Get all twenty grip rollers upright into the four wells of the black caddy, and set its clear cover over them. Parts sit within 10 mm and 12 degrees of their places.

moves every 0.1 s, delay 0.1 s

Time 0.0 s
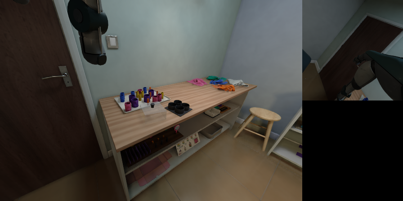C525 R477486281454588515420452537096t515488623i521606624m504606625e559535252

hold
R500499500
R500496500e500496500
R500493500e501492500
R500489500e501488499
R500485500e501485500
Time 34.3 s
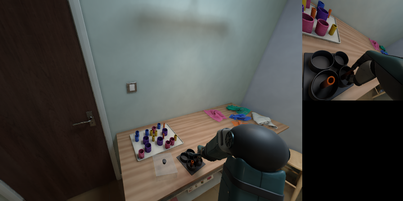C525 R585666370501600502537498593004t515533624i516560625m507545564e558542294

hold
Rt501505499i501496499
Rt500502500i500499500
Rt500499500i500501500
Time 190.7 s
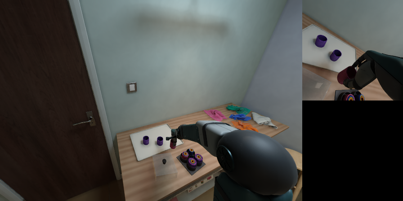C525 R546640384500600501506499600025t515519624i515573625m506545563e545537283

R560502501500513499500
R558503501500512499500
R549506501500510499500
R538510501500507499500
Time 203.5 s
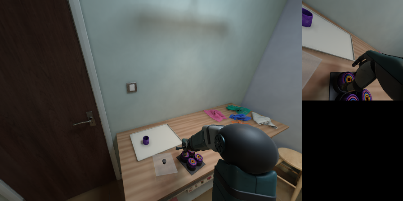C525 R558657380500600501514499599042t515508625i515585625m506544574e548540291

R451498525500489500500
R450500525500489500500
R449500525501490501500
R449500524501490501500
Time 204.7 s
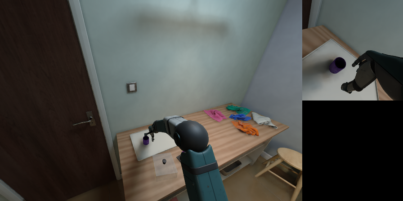C525 R498655411500600501474499596042t515508625i515585625m506544574e529554312

R481500509500498501500
R489500505
R495500502501499500500
hold
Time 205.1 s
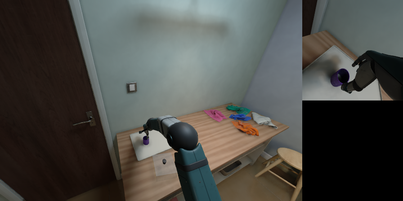C525 R489655416500600501470499595042t515508625i515585625m506544574e525558316

hold
hold
hold
R500507499
R500515499
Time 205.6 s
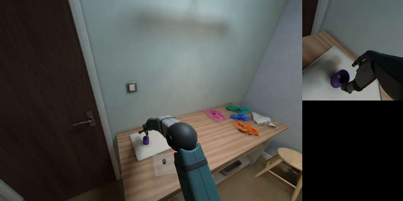C525 R489655416500600502469498595042t515508625i515585625m506544574e525559316

R500522499
R500524499
R500519500
R500512500
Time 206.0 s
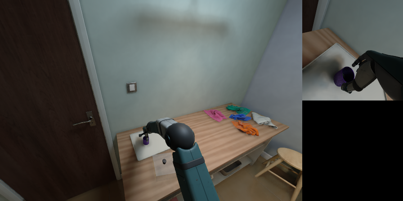C525 R489663415500600501469499595042t515508625i515585625m506544574e524561319

R500506500
hold
hold
hold
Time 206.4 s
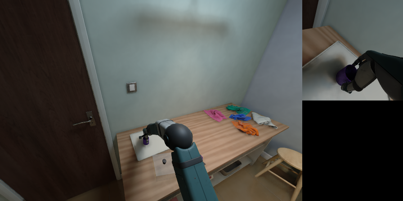C525 R489666415500600502469498595042t515508625i515585625m506544574e524563320

Rt500503500i500495500
hold
Rt500503500i500495500
Rt500503500i500495500
Rt500503500i500495500
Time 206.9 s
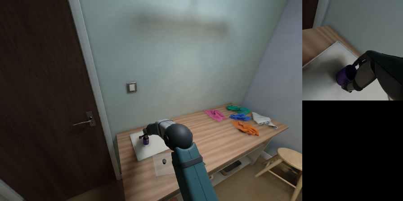C525 R489666415500600502469498595036t515511625i515580625m506544574e524563320

Rt500503500i500495500
Rt500500499i500499500
Rt501504499i501495499m500500499
Rt501509499i501491499m500500497
Rt501511500i501490499
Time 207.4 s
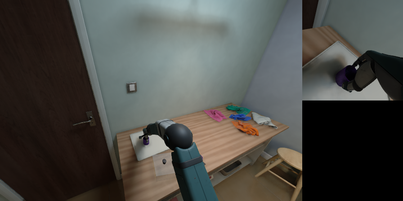C525 R489666415500600502469498595033t515512624i515576625m506544574e524563320

R500496500t500512499i501489499m500500497
R500489500t500512499m500500497
R501476500m500500497
R501463500m500500497
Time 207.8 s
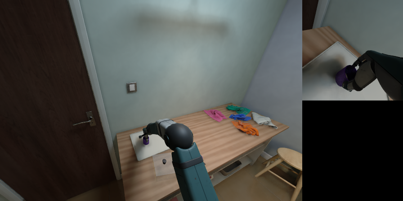C525 R489664415500600502469498595032t515513624i515576626m506544570e524562319

R508458497500502500500
R522463492499504500500m500500497
R536474488499505500500
R544486485500507500500t501511499m500500497
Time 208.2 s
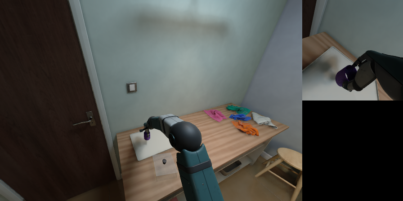C525 R493649414499600501471499596032t515513624i515576626m506544567e528554312

R549495484500508500500
R551499484500508500500
R551500483499508500500m500501499
R551500483499509500500
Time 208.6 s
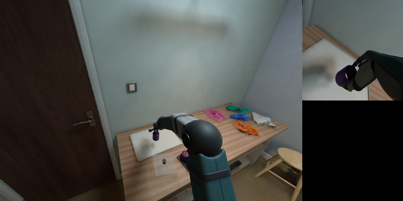C525 R515645406499600502484498599032t515513624i515576626m506544564e537546303

R552500484500509500500
R552500484500509499500
R553500484499510499500
R553500484499511500500
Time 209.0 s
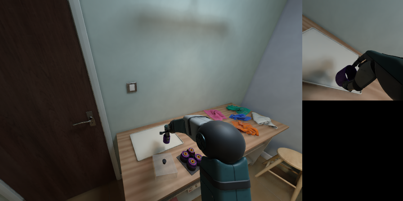C525 R533645400500600502496498600032t515513624i515576626m506545563e542543298

R552500483500511500500
R552500483500510499500
R552500483500510499500
R551500484500511500500
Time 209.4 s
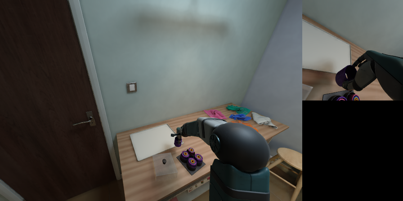C525 R555645393500600502511498599032t515513624i515576626m506545563e547540292

R546500485500510500500
R538500487499508500500
R527500491499505500500
R517500495500503499500
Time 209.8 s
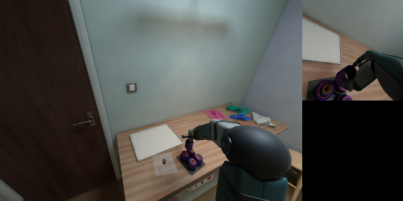C525 R574645386500600501527499596032t515513624i515576626m506545563e552539289

R509500498
hold
hold
hold
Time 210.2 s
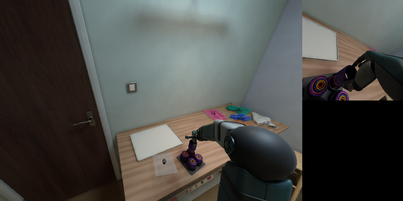C525 R577645385501600501528498596032t515513624i515576626m506545563e553539289

hold
hold
R500507500
R500513500
R500516501
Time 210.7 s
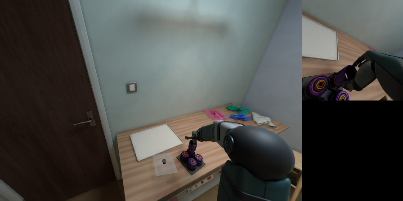C525 R577647385501600501528498596032t515513624i515576626m506545563e553539289

R500517501
R500521500
R500524500
R500527500
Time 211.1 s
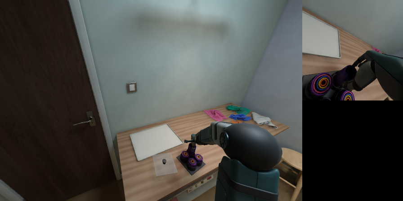C525 R577655385501600501528499596032t515513624i515576626m506545563e554542294

R500527500
R500520500
R500512499
R500506499
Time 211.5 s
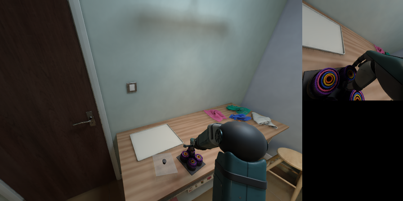C525 R577665385501600501528498596032t515513624i515576626m506545563e556546301

hold
hold
hold
Rt501509500i500491499
Rt500503500i500497500
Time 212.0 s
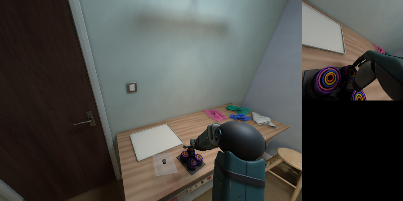C525 R577666385501600501528498596033t515513624i515576626m506545563e556546302

Rt500499500i500501500
Rt500497500i501503500
Rt500495500i500505500
Rt500493500i500509500m500499505
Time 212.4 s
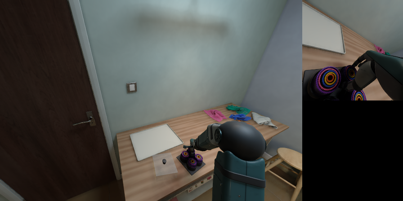C525 R577666385501600501528498596036t515511625i515579626m506545563e556546302

Rt500498500i500507500m500498507
Ri500503500m500499507
R500498500m500500506
R500492500
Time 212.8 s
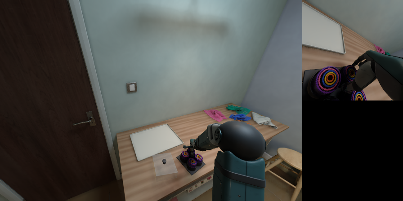C525 R577666385501600501528498596042t515507625i515586626m506543570e556546302

R500484500m500500503
R500470500
R496460499
R482464492500497500500
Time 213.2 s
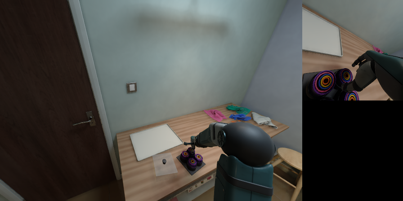C525 R577657385501600502528498596042t515508625i515585626m506543574e555543297

R466476484500494500500
R456488480499491500500
R453495479499490500500
R451499478499490500500
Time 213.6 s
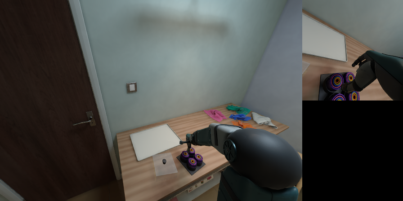C525 R561647377501600501517499599042t515508625i515585626m506543574e548537282

R450500478499489501500
R449500478499488501500
R450501479499488501500
R450502479499488501500
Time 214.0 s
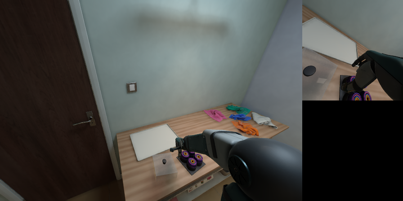C525 R541647368501600501500499600042t515508625i515585626m506543574e544535274

R452502479499488501500
R459503482500489501500
R468505487500492500500
R479505493499495501500
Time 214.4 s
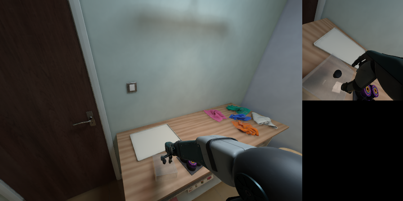C525 R526648361500600501486500599042t515508625i515585626m506543574e542534271

R489505496
R495503498500499500500
hold
hold
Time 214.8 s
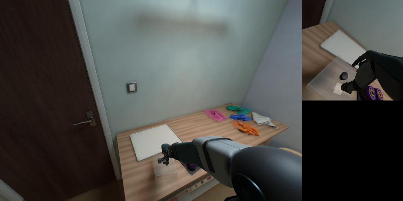C525 R522650360500600500483500598042t515508625i515585626m506543574e541534271

hold
hold
R499505500500500500500t500511500i500490500
R499511499
R499515500t500509500i500491500
